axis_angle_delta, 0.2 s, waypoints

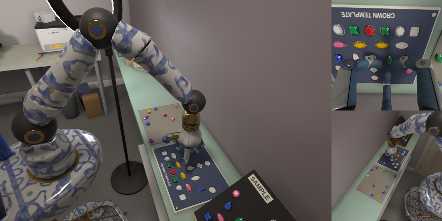R 446 -265 874, -1 0 -100, 80 59 -1, 23, tips 0 -20 132, 17 9 132, -16 10 132. Base. Camera 43 -568 1467, 55 58 -60, 73 -68 1

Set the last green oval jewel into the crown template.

position: 2.0 4.6 -0.1; rotation: -0.01 -0.01 1.00 5.8; gripper: 2.3; thumb: 0.0 0.0 0.0; index: 0.0 0.0 0.0; middle: 0.0 0.0 0.0
base: 0.0 0.0 0.0
